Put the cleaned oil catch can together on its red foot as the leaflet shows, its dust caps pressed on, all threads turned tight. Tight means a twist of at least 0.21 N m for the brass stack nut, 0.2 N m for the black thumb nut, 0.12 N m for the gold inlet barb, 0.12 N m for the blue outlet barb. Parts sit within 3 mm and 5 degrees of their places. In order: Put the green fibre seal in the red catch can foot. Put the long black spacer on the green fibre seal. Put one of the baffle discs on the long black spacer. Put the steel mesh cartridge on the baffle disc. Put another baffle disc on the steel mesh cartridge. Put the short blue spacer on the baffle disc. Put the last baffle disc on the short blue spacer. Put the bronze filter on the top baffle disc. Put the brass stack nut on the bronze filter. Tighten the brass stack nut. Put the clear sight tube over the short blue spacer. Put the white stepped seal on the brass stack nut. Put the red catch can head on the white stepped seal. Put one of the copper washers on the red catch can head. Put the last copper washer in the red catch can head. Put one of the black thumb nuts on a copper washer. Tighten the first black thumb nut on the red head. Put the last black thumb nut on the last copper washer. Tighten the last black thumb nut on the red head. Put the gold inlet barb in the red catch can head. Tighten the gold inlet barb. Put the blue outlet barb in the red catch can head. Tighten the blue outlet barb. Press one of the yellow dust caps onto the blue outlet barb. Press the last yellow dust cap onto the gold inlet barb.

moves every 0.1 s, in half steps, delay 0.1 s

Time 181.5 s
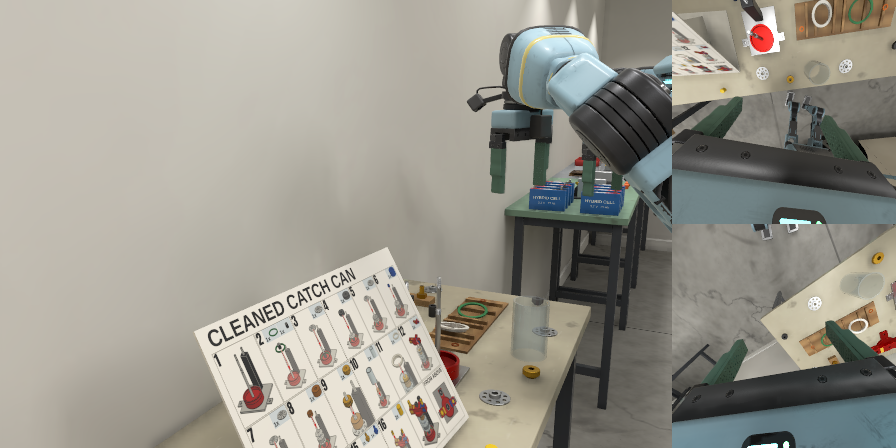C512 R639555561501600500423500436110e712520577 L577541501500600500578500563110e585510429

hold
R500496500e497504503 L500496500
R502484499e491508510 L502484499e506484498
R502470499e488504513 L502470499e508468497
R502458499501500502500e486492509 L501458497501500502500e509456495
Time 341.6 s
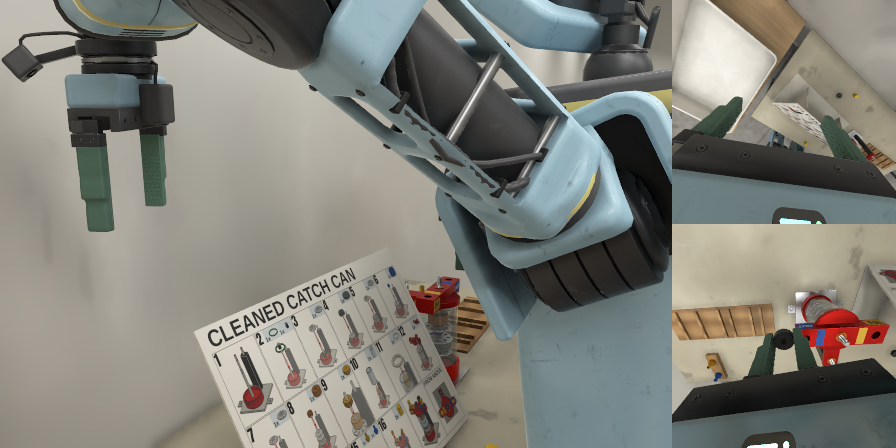C512 R556581518501600501475501403025e623524558 L449529391500600500512500599110e492482327

R442472433499406501500
R460500452499432501500
R480524473500462500500e458500496
R493522490
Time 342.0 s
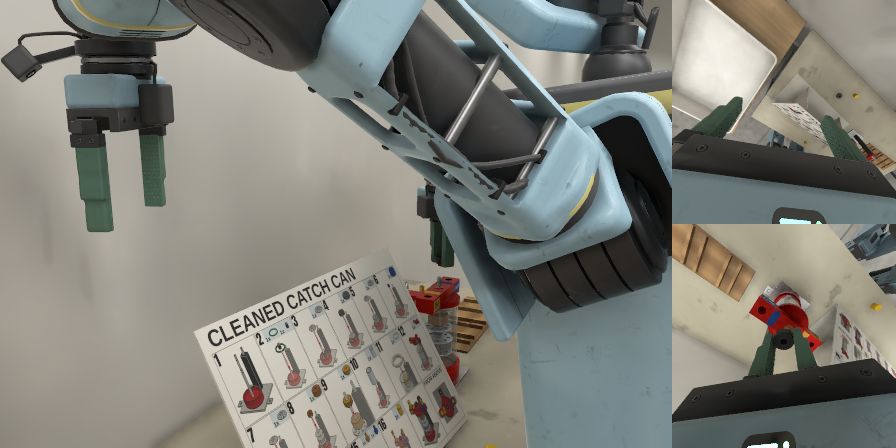C512 R545576504501600501540500408025e601520558 L449529390500600500512500599110e492482327

hold
R500500500499500501500
R500500500
hold
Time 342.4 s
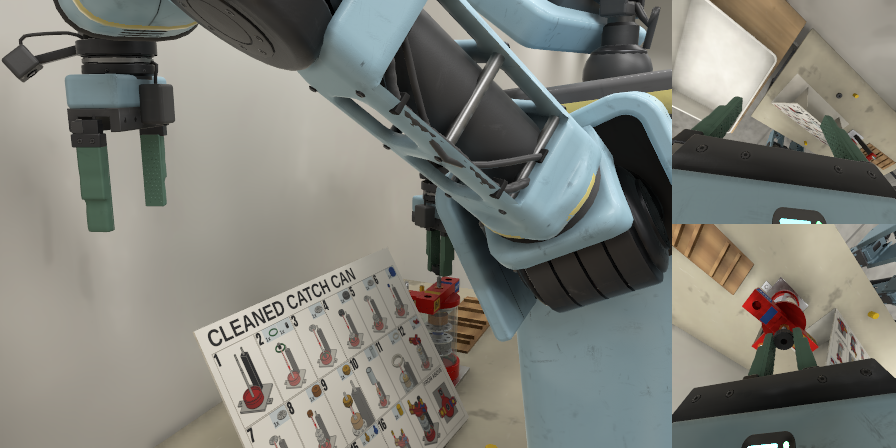C512 R544579503501600501545500411025e599520557 L450529390500600500512500599110e492482327

hold
R499502501
R499506501
R499510501
R500510500
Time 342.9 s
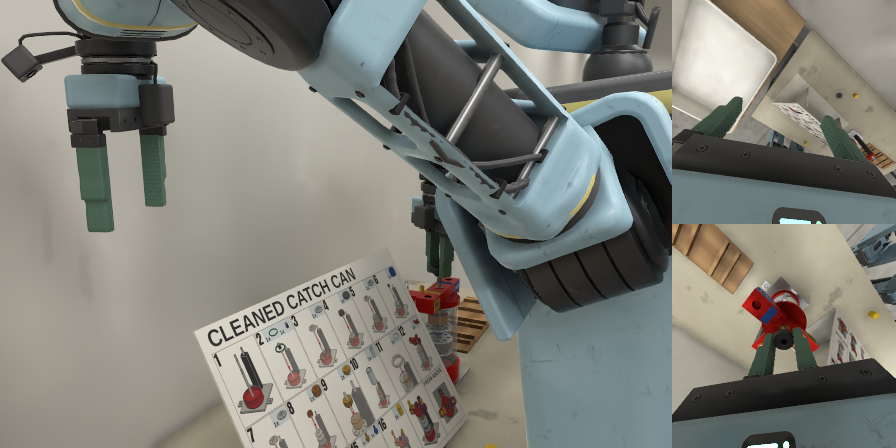C512 R544580503500600500546500411025e599521557 L450529390500600500511500599110e492482327

R500506500
R500506500
hold
hold
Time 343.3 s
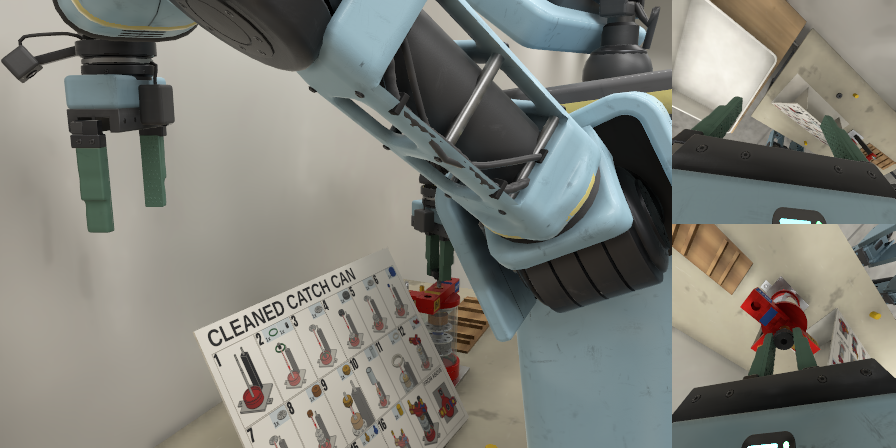C512 R544581503500600500546500411025e599521558 L449529390500600500511500599110e491482327

R500512500
R500522500
R500518500
hold
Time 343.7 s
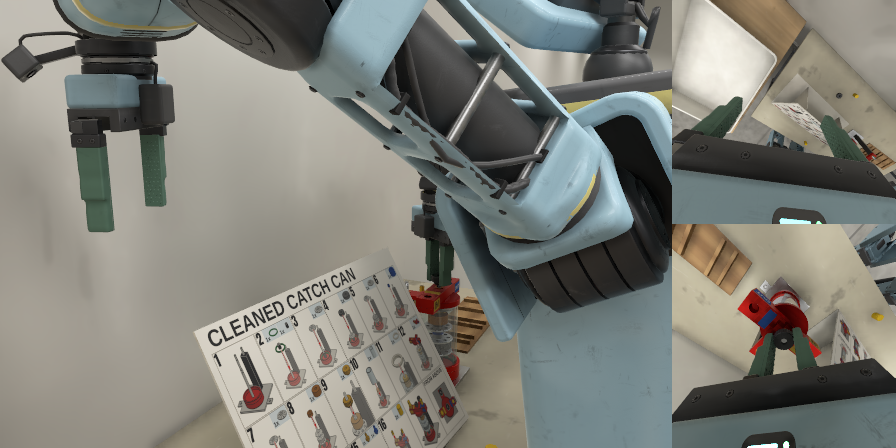C512 R544584503500600500546500411025e599523558 L450529390500600500511500599110e492482327

hold
R499502501500536500500
R499502501500576500500
R499502501500600500500e500498500
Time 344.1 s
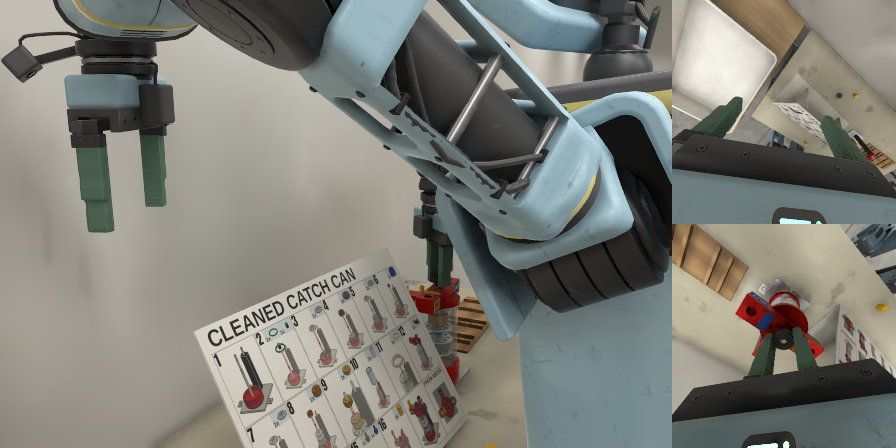C512 R544584503500600500537500407025e599523558 L450529390500600500511500599110e491482327

R499502501500610500500
R499502501500616500500
R499502501500618500500e500498500
R499502501500618500500
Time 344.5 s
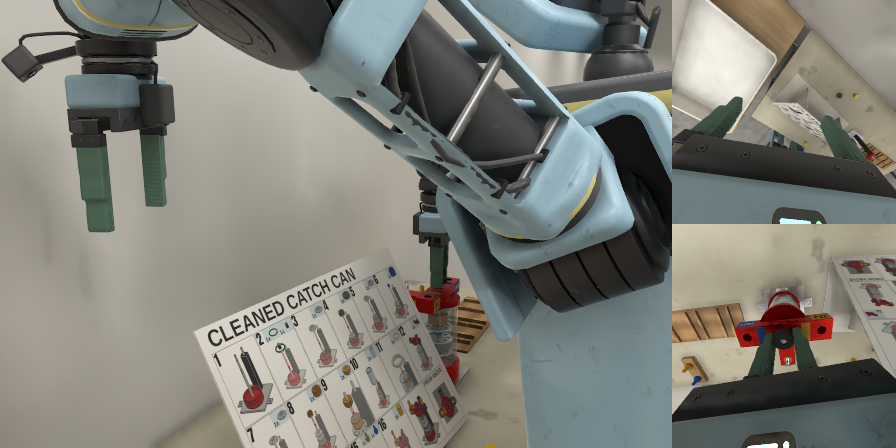C512 R544584503501600500452500413025e599523558 L450529390500600500512500599110e492482327

R500502500500616500500
R499502501500618500500e497496500
R499502501500618500500
R499502501500616500500
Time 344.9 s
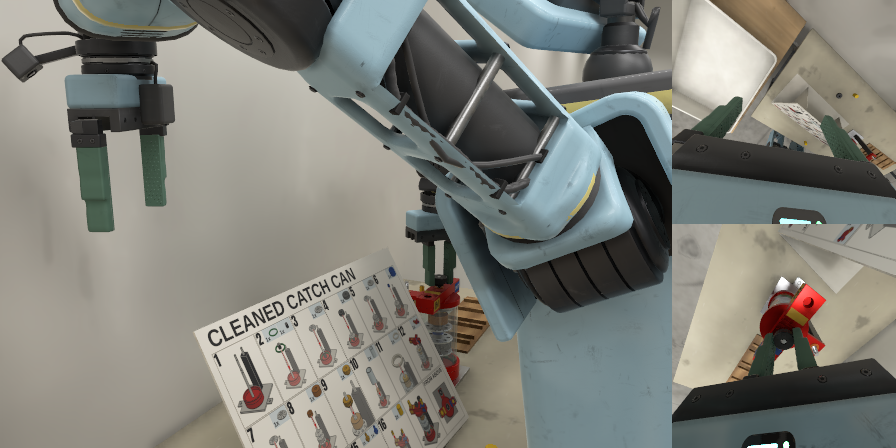C512 R544584503501600500402501479025e598522558 L450529390500600500512500599110e491482327

R499502501500618500500e499498499
R499502501500616500500
R497502500500616500500
R497502500500616500500e499498499
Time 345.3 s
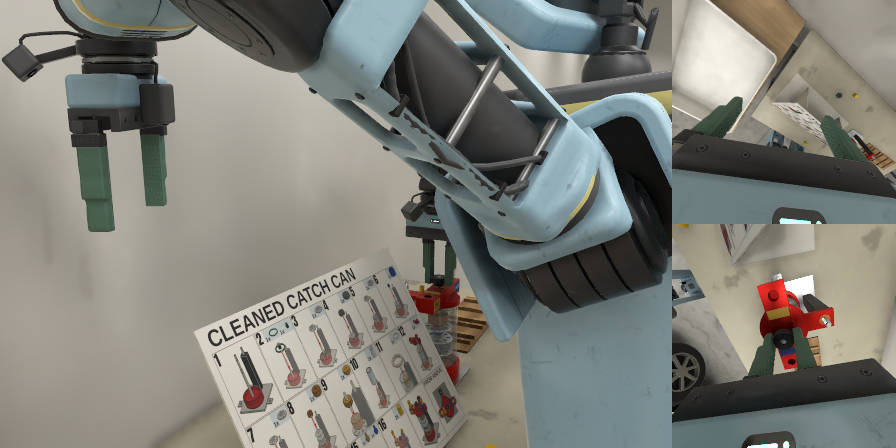C512 R544584503501600500420501559025e599522558 L450529390500600500512500599110e491482327

R497502500500616500500
R497502500500618500500
R497502500500618500500e499498499
R499502501500618500500
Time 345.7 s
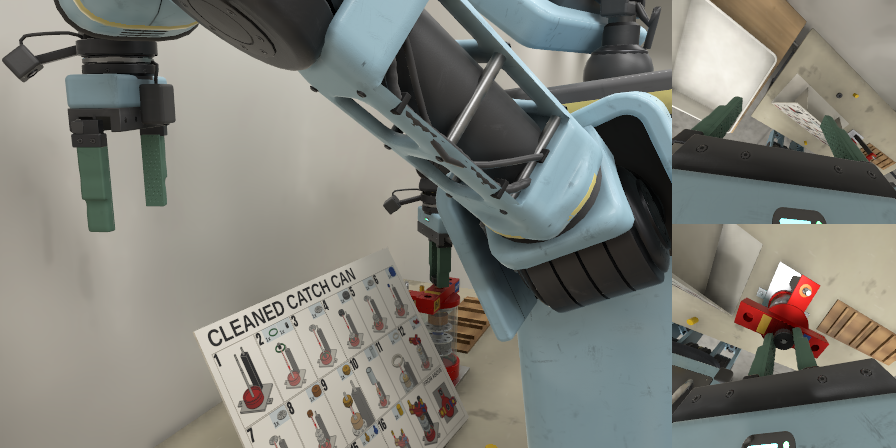C512 R544584503501600500491500600025e599522558 L450529390500600500511500599110e492482327

R499502501500618500500
R499502501500618500500e497498500
R499502501500616500500
R499502501500618500500
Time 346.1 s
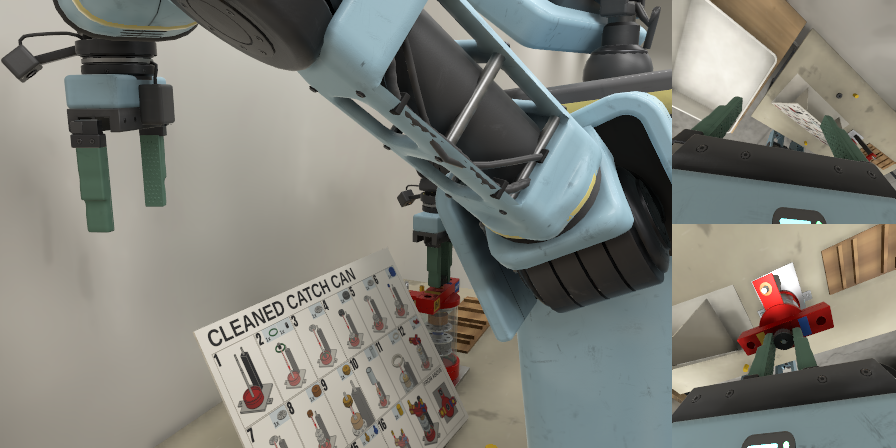C512 R544584503501600500570500572025e599522558 L450529390500600500511500599110e491482327

R499502501500616500500e499498499
R499502501500616500500
R499502501500608500500
R499502501500590500510
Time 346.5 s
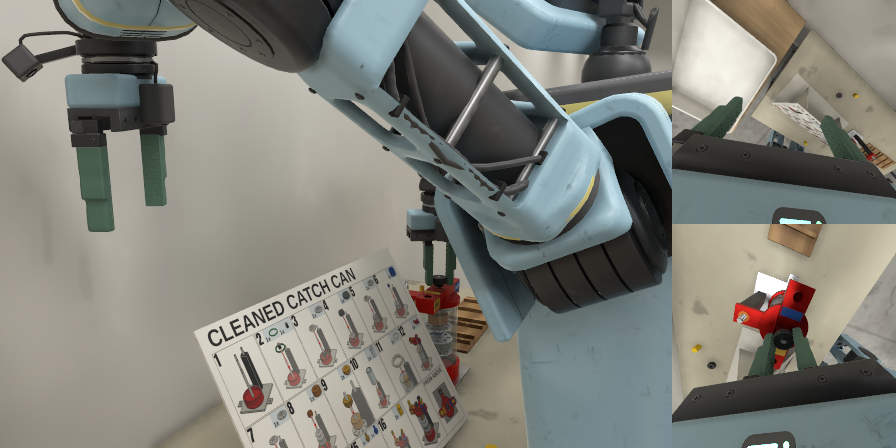C512 R544584503500600500600500496025e599521558 L450529390500600500512500599110e491482327

R499502501500524500500e499496499
R499502501500450500500
R500500500500404500500
R500500500500390500500e500500500
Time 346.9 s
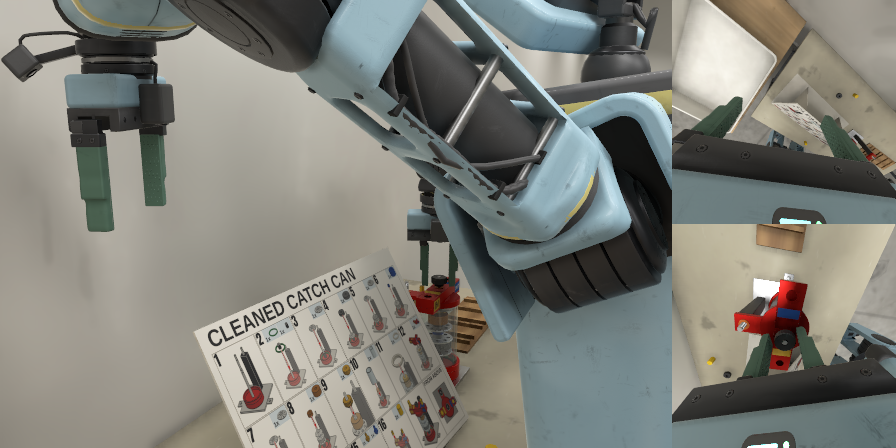C512 R544585503501600500600499496035e598521558 L449529390500600500511500599110e491482327

R500500500500386500500
R500498500500386500500
R500500500500384500500e500500500
R500500500500384500500
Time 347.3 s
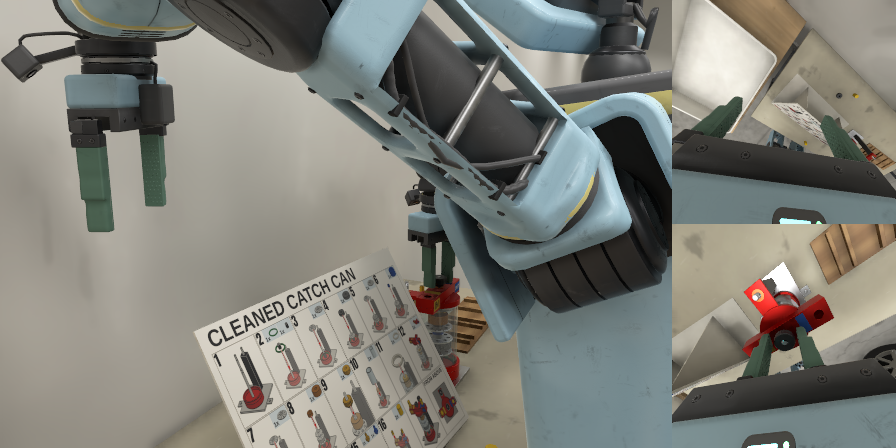C512 R544584503501600500570500571035e598522558 L449529390500600500511500599110e491482327

R500500500500384500500
R501500499500384500500e500500500
R500500500500384500500
R500500500500386500500
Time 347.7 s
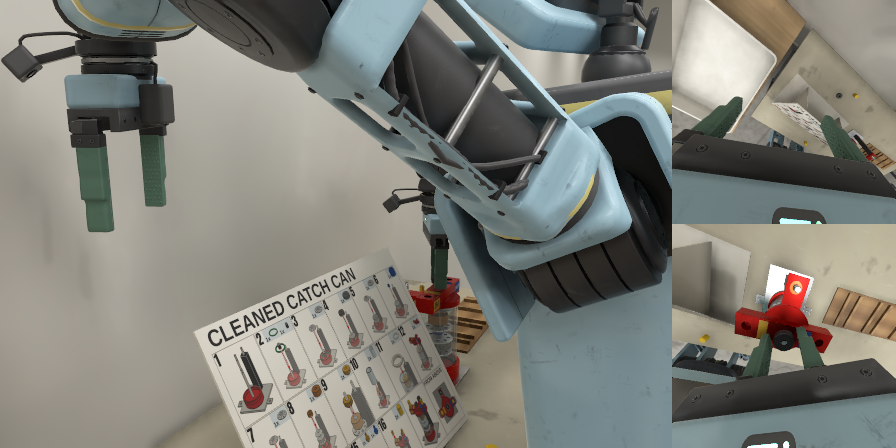C512 R544584503501600500492500600035e598522558 L450529390500600500511500599110e491482327

R500500500500386500500e501500499
R500500500500384500500
R500500500500384500500
R500502500499384499500e499500501
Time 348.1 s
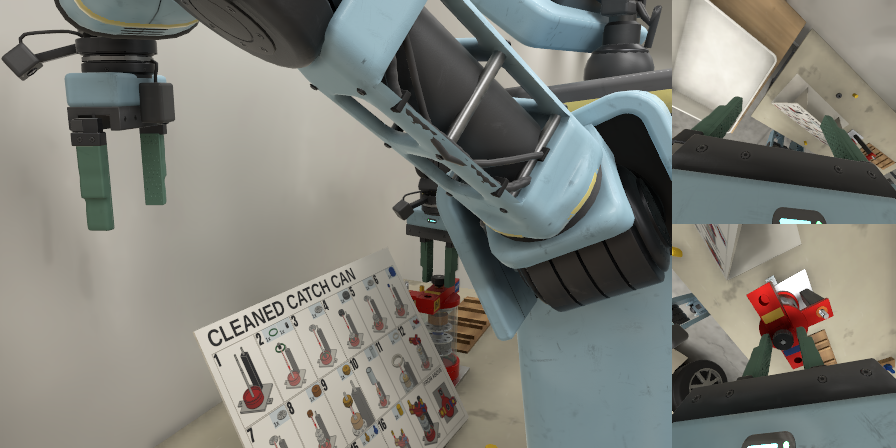C512 R544584503501600500427500568035e598522557 L450528390500600500512500599110e492482327

R500500500500384500500
R500500500500386500500
R500498500500384500500
R500500500500384500500e501498499
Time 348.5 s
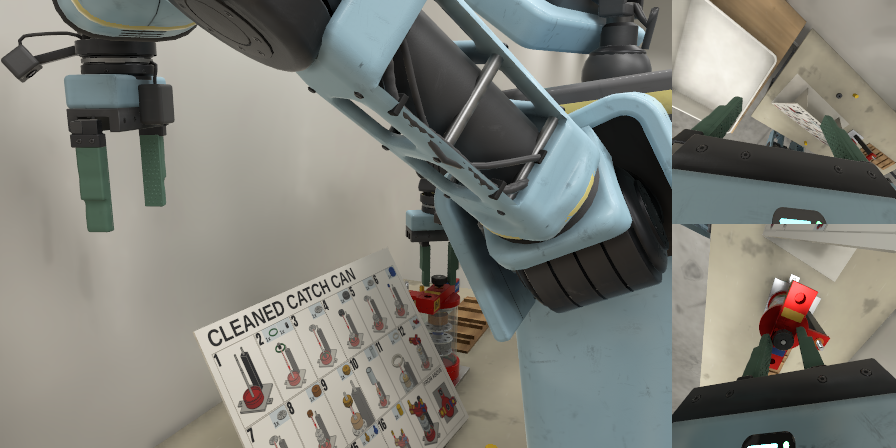C512 R544584503501600500402501479035e598523558 L449529390500600500512500599110e491482327

R500500500500386500500
R500500500500386500500
R500502500499386499500e499500501
R500500500500384500500
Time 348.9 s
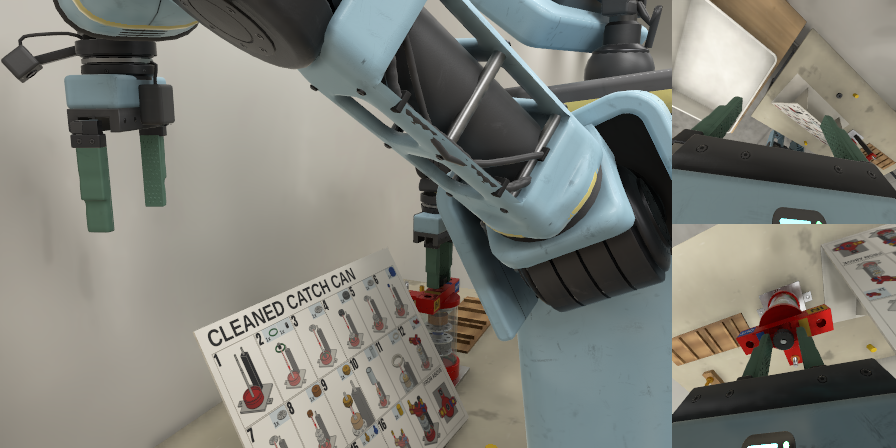C512 R544585503501600500451500413035e599523557 L449529390500600500511500599110e492482327

R500500500500384500500
R500498500500390500500
R500500500500404500487e499496499
R500500500500466500500
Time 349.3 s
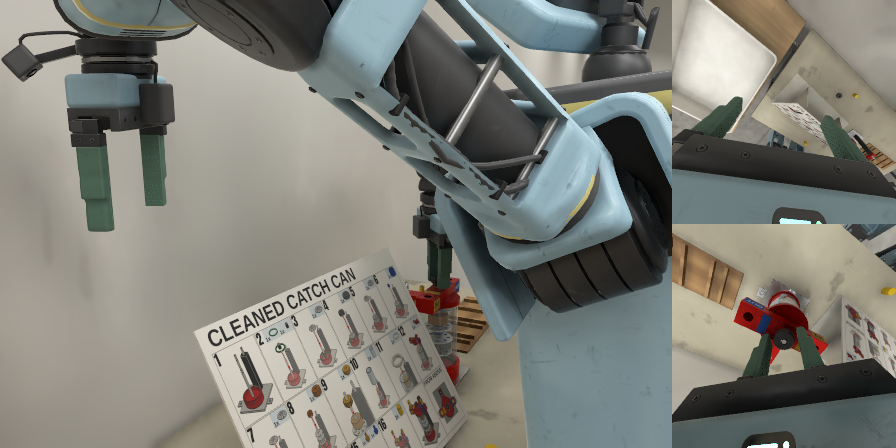C512 R544584503501600500530500405035e599524558 L450529390500600500512500599110e492482327

R500500500500542500500
R499500501500592500500
R499500501500610500500e499496499
R500500500500614500496
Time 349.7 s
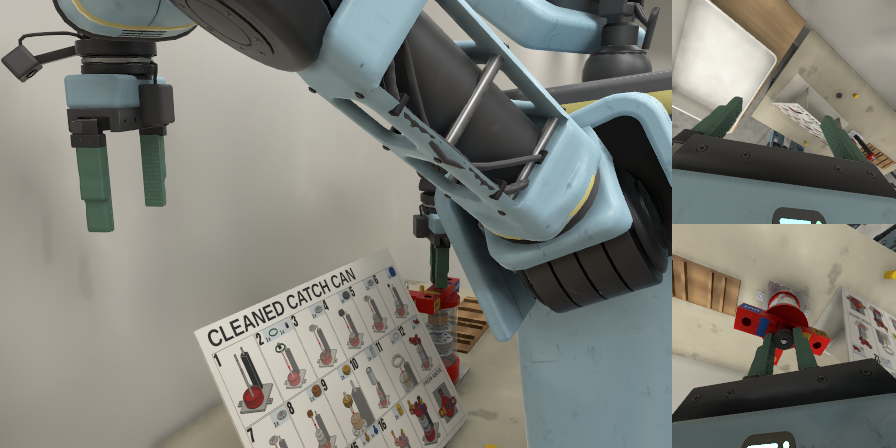C512 R544584503501600500508500400026e599523558 L450529390500600500511500599110e491482327

R500500500500616500500
R500500500500616500500
R500500500500616500500e499496499
R500500500500614500500
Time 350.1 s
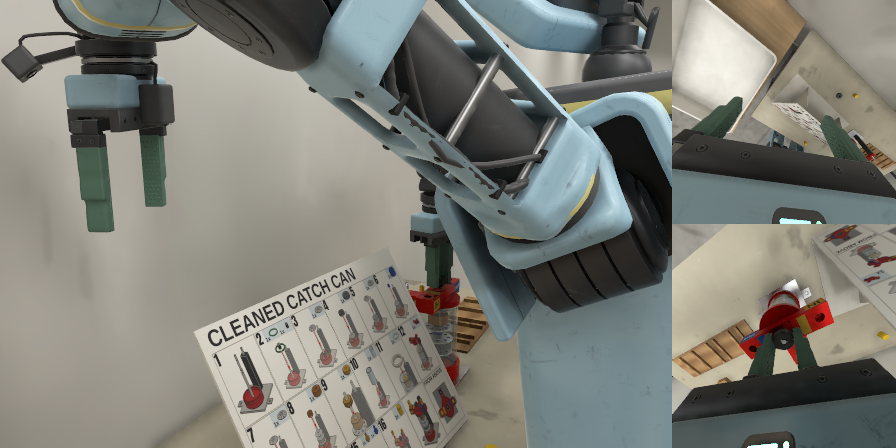C512 R544584503501600500423500436026e599523558 L450529390500600500511500599110e491482327

R500500500500616500500
R500500500500616500500e499496499
R499500499500616500500
R499500499500616500500
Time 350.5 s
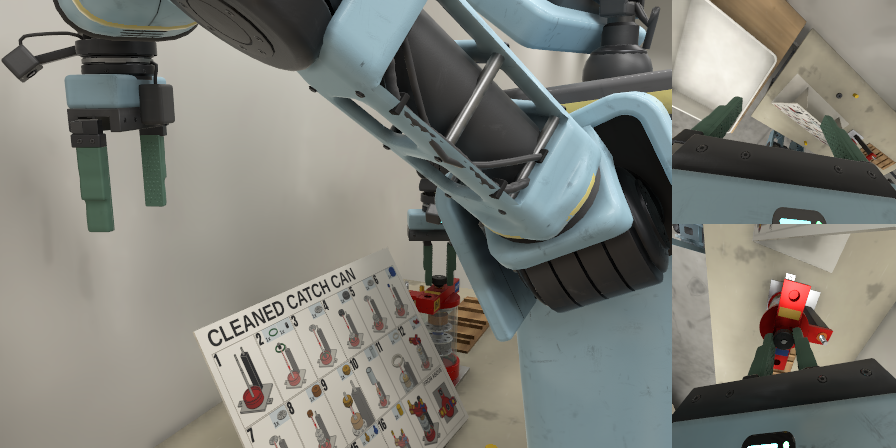C512 R544585503501600500401501516026e599523558 L450529390500600500511500599110e491482327

R497500500500616500500e497498500
R497500500500616500500
R497500500500616500500
R497500500500616500500e500496500
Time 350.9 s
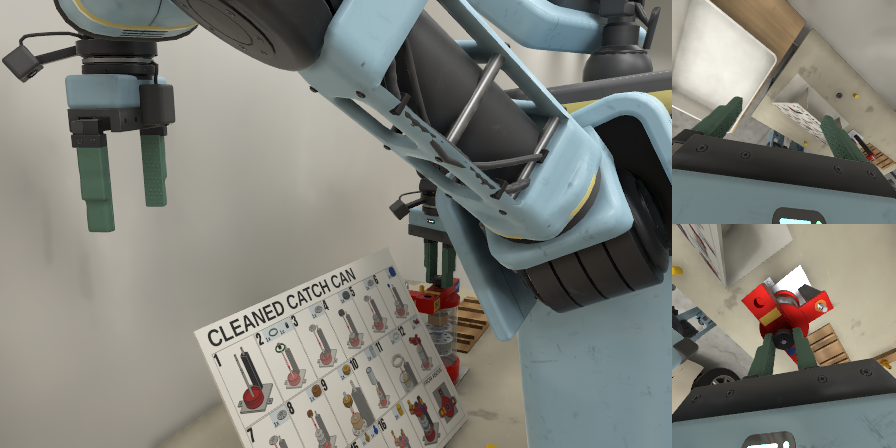C512 R544585503501600500446500584026e598522558 L450529390500600500512500599110e491482327

R497500500500616500500
R497500500500614500500
R497500500500616500500e500498500
R497500500501616501500
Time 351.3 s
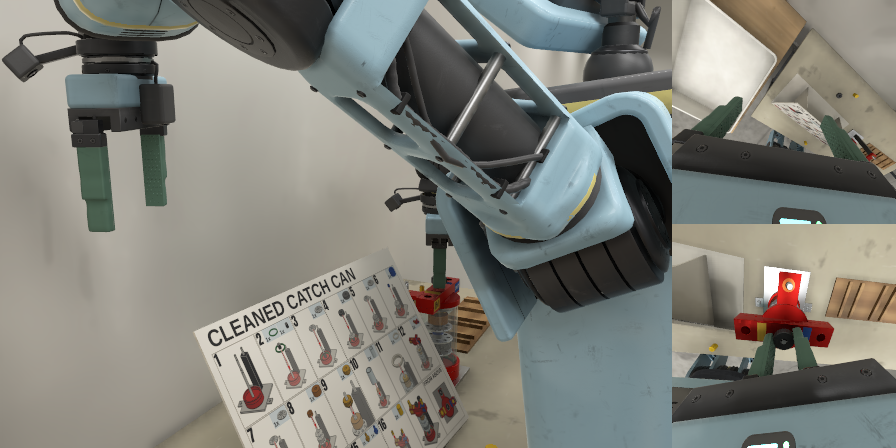C512 R544585503501600500528500596026e598522558 L450529390500600500512500599110e492482327

R499500501501616501500
R499500501500618500500e500496500
R499500501500618500500
R499500501500616500500
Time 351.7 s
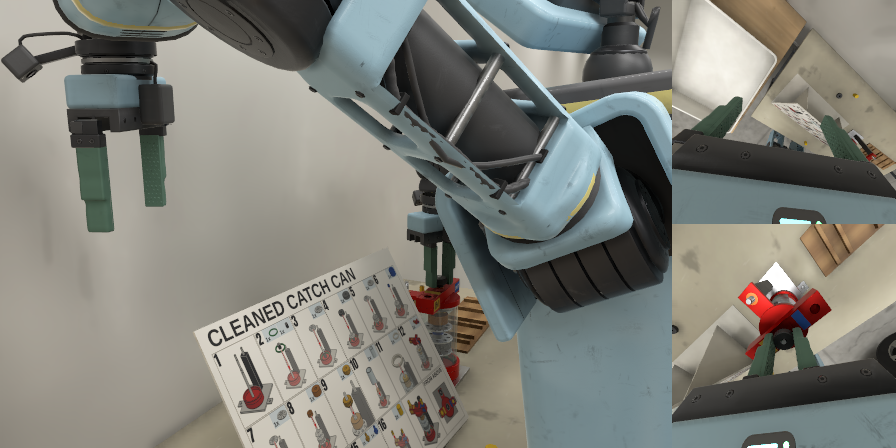C512 R544585503501600500591499542026e599522558 L449529390500600500511500599110e491482327

R499500501500610500500
R499500501500600500500e499494499
R499500501500568500500
R499500501501530499500
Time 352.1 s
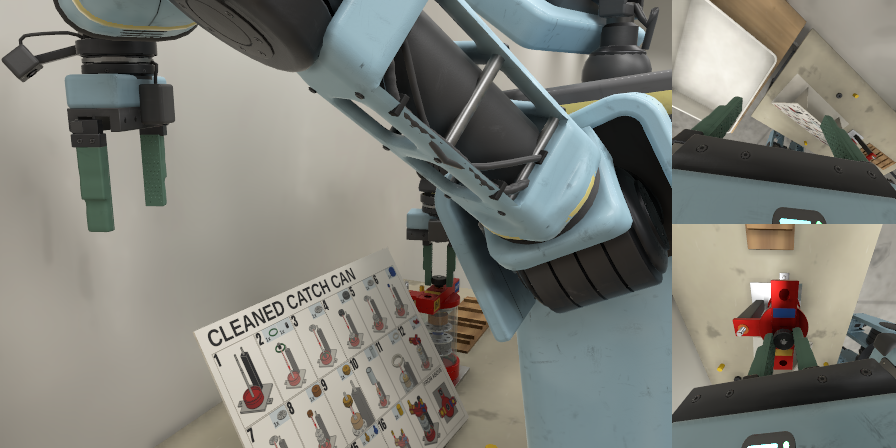C512 R544585503501600500597499474026e599521558 L450529390500600500512500599110e491482327

hold
hold
R499500501500460500510
R499500501500420500500
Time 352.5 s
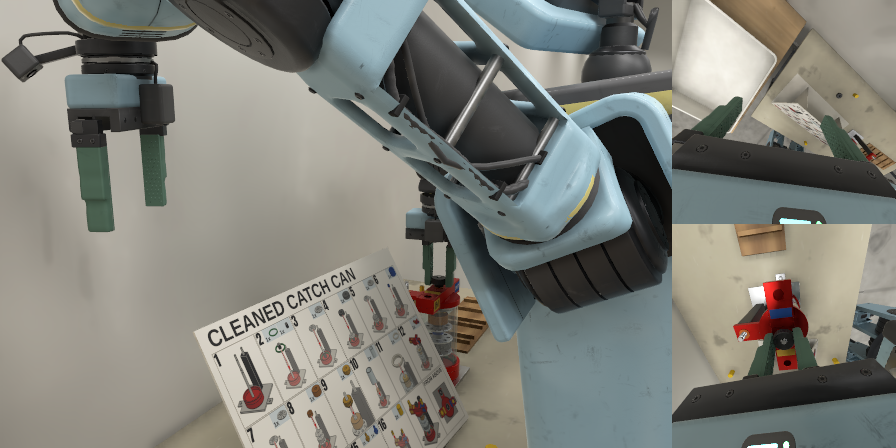C512 R544585503501600500593499464028e598521557 L450529390500600500512500599110e491482327

R500500500500396500500
R500500500500388500500e501498499
R503500500500386500500
R500500500500384500500
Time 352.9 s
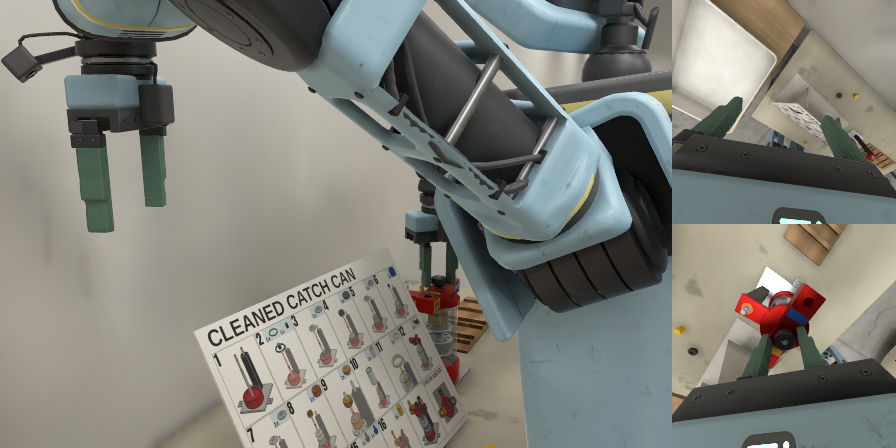C512 R544585503501600500592499538036e598522558 L450529390500600500511500599110e491482327

R500502500499384499500e499502501
R500500500500384500500
R500500500500384500500
R500500500500384500500e500498500
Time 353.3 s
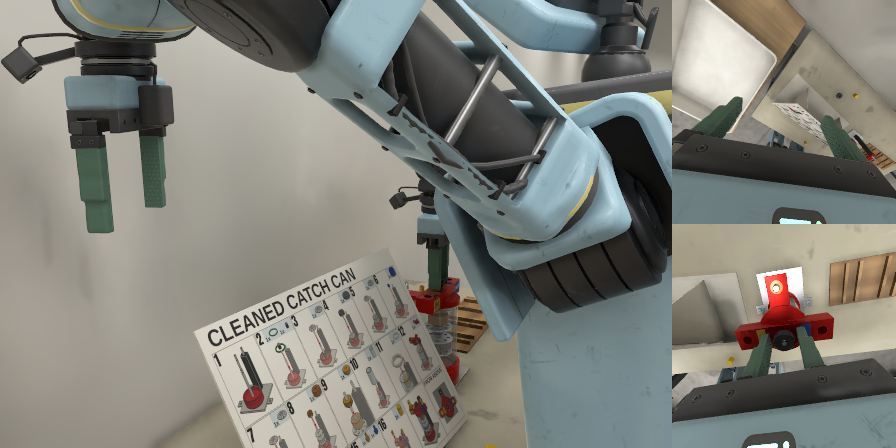C512 R544585503501600500532500595036e598522558 L449529390500600500511500599110e491482327

R500500500500386500500
R500500500500384500500
R500500500500384500500e503500500
R500500500500384500500
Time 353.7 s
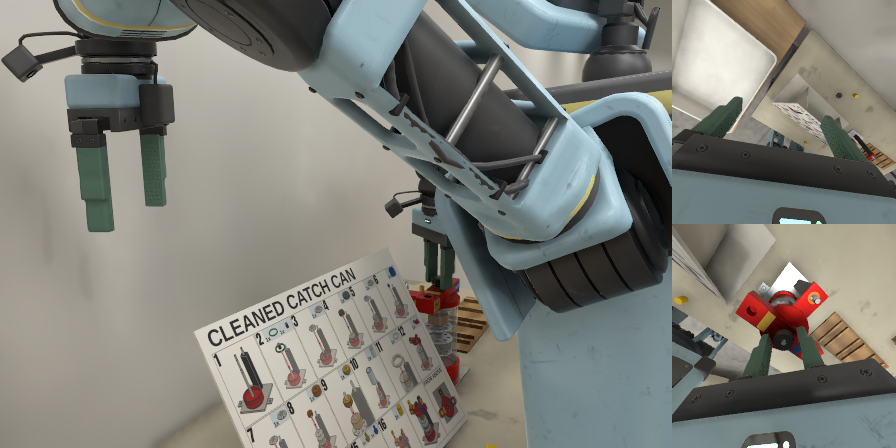C512 R544585503501600500459500591036e598522558 L450529390500600500512500599110e491482327

R500498500500384500500
R500502500499384499500
R500500500499384499500e501498501
R500500500500384500500
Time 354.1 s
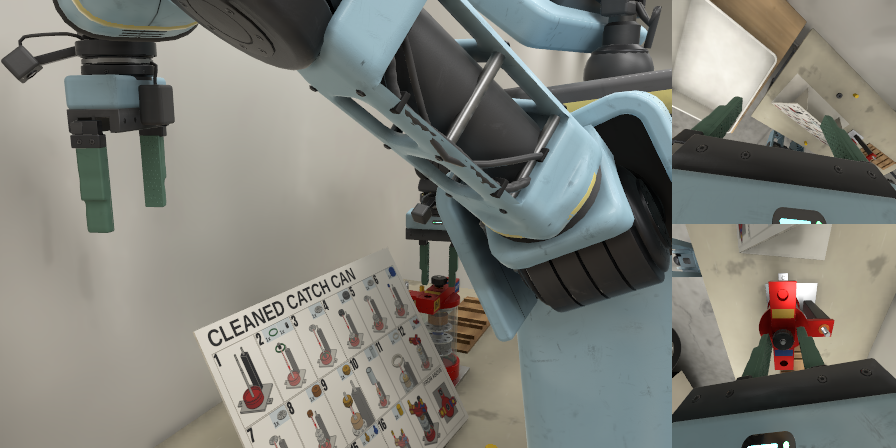C512 R544585503501600500402501520036e598523558 L449529390500600500511500599110e492482327

R500500500500384500500
R500500500500384500500e500500500
R500500500500384500500
R500500500500386500500
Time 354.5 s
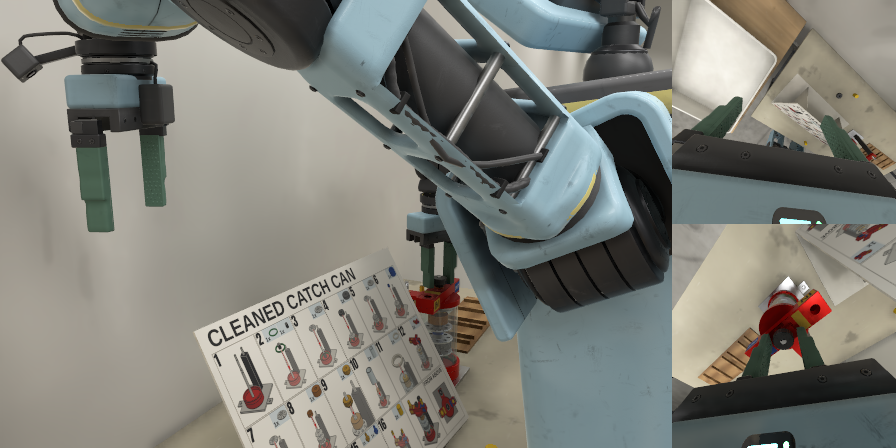C512 R544585503501600500415501447036e598523558 L450529390500600500511500599110e492482327

R500500500500386500500e500500500
R500500500500384500500
R500500500500384500500
R500500500499392499500e500498500
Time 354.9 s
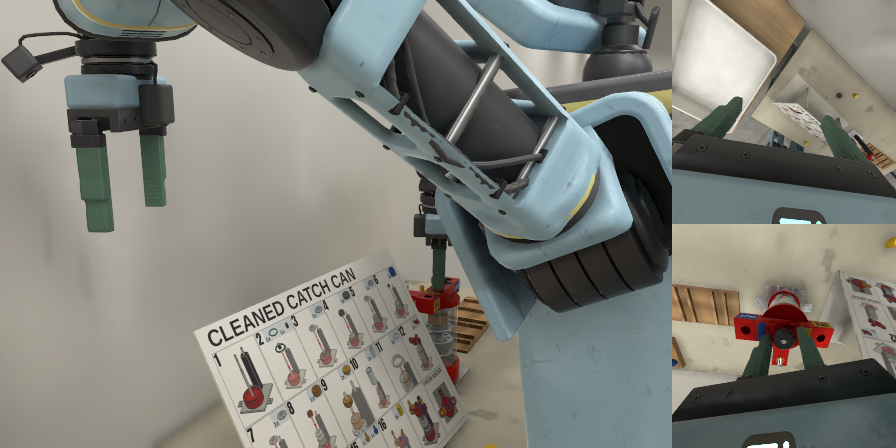C512 R544585503500600500494500400036e599523558 L449529390500600500511500599110e491482327

R500500500500408500486
R500500500500474500500
R500500500500550500500
R501500501501594499500
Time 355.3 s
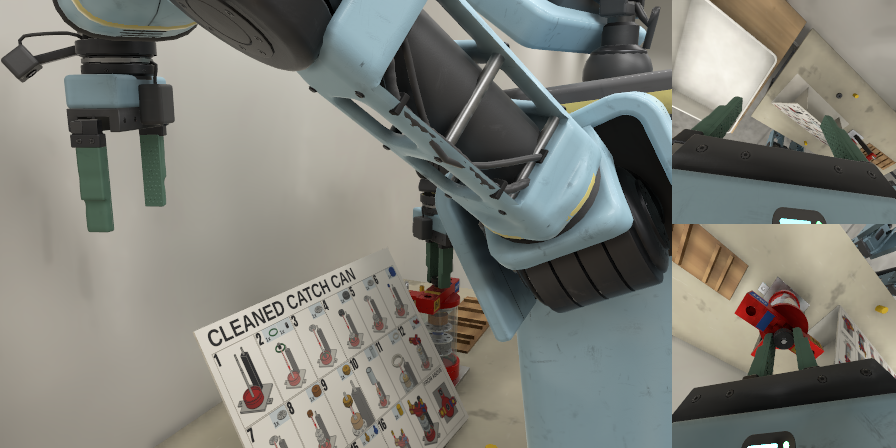C512 R544585503501600500533500406026e599523558 L450529390500600500511500599110e492482327

R501500501500610500500e499494499
R500500500500614500500
R500500500500616500500
R500500500500616500500
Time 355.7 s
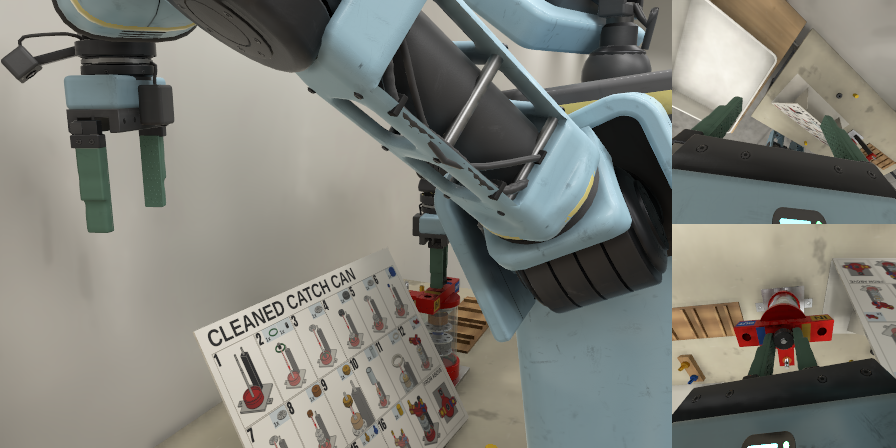C512 R544585503501600500455500411026e598523558 L449529390500600500511500599110e491482327

R500500500500616500500e499494499
R500500500500614500500
R500500500500616500500
R499500499500616500500
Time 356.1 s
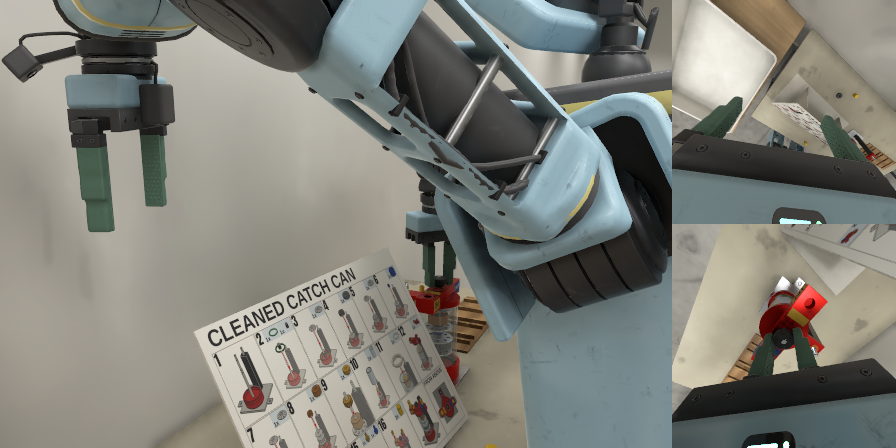C512 R544585503501600500403501476026e599523558 L450529390500600500512500599110e491482327

R499500499500616500500e499494499
R499500499500614500500
R499500499500616500500
R497500500500616500500
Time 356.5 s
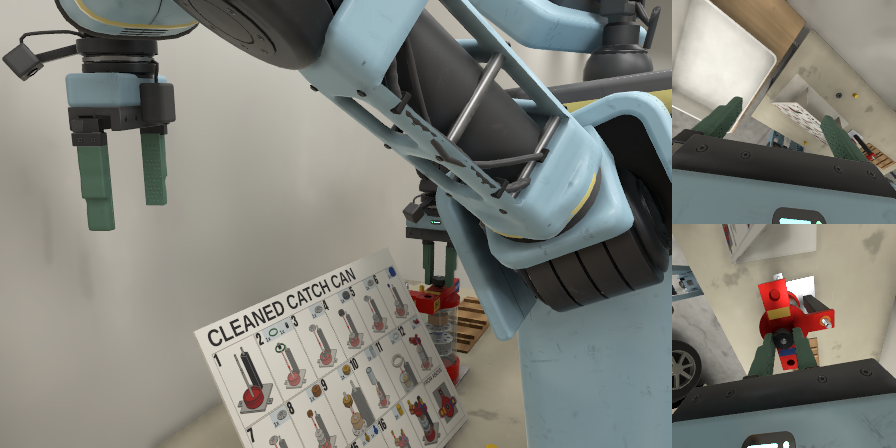C512 R544585503501600500417501556026e599522558 L450529390500600500512500599110e492482327

R497500500500616500500e497496500
R497500500500616500500
R497500500500616500500
R497500500500616500500e499496499
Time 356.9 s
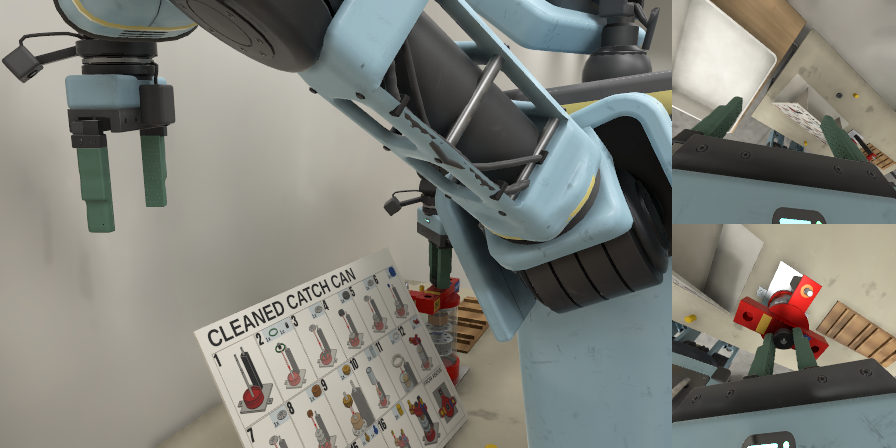C512 R544585503501600500489500599026e599522558 L450529390500600500511500599110e491482327

R497500500501614501500
R496500501501616501500
R496500501500616500500e499498499
R497500503500616500500
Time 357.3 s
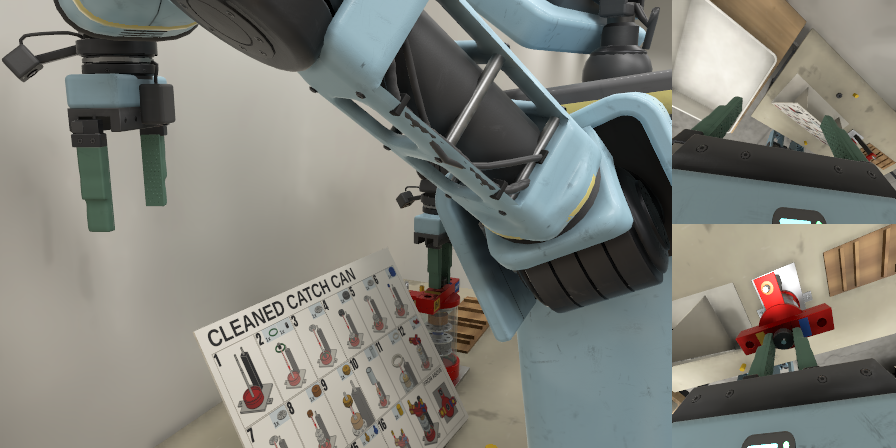C512 R544585503501600500567500574026e598522558 L450529390500600500511500599110e491482327

R497500503500616500500
R497500503500616500500e499496499
R497500503501610499500
R497500503501598499510
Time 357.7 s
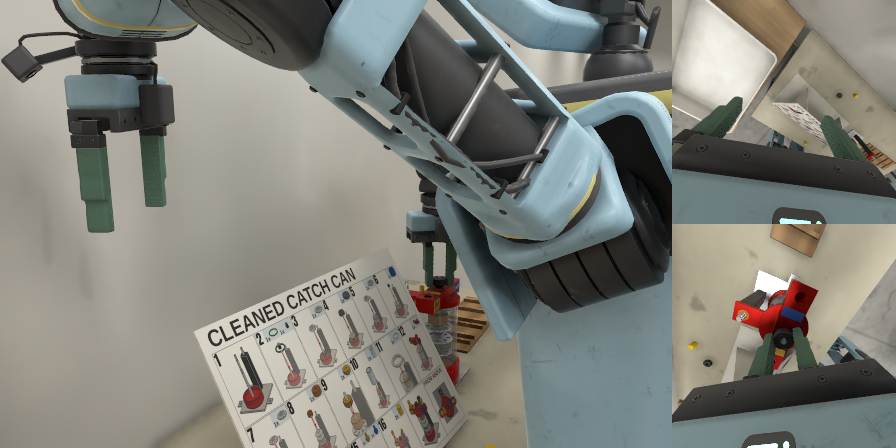C512 R544585503501600499600499510026e599522557 L450529390500600500511500599110e491482327

R499500501500544500500
R501500501500478500500
R501500501500426500500
R500500500500398500500e500496500
